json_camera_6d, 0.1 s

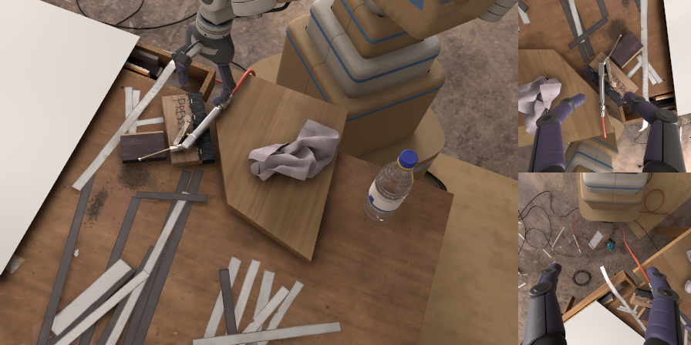R 11 -440 1372, -11 46 88, 42 82 -38, 126, tips 0 -74 146, 0 74 147. L -107 -154 1261, -21 59 78, -84 -52 17, 57, tips 0 37 146, 0 -37 147. Camera 1203, 11 -47 -88
{"right": {"position": [0.011, -0.440, 1.372], "rotation": [0.900, -0.329, 0.284, 0.421, 0.822, -0.382], "gripper": 0.126, "thumb": [0.000, -0.074, 0.146], "index": [0.000, 0.074, 0.147]}, "left": {"position": [-0.107, -0.154, 1.261], "rotation": [-0.508, 0.616, -0.603, -0.836, -0.520, 0.173], "gripper": 0.057, "thumb": [0.000, 0.037, 0.146], "index": [0.000, -0.037, 0.147]}}

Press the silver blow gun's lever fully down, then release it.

{"done": true}
